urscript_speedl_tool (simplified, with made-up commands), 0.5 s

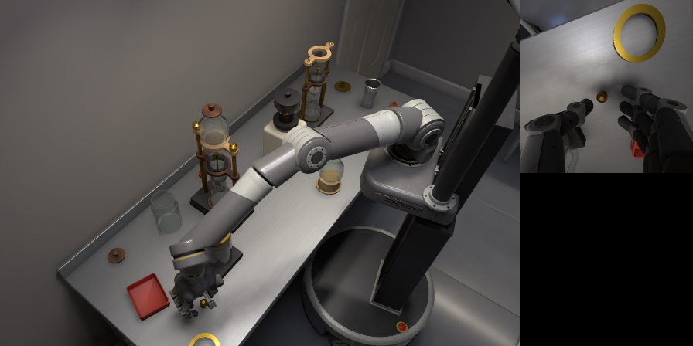R -170 1211 517, 0 100 0, -85 0 -52, 45, tips 0 -35 175, 30 33 178, 0 33 178, -30 34 178. Base. Camera 2064, 1 77 64, 100 -1 0

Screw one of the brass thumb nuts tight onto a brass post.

speedl(in_tool([-0.013, -0.017, 0.089, 0.00, 0.00, -0.02]), a=5)
rq_move(216)
set_thumb([0.000, 0.016, 0.000])
set_index([0.000, -0.016, 0.000])
set_middle([0.000, -0.017, 0.000])
set_ring([0.000, -0.016, 0.000])
set_base([0.000, 0.000, 0.000])
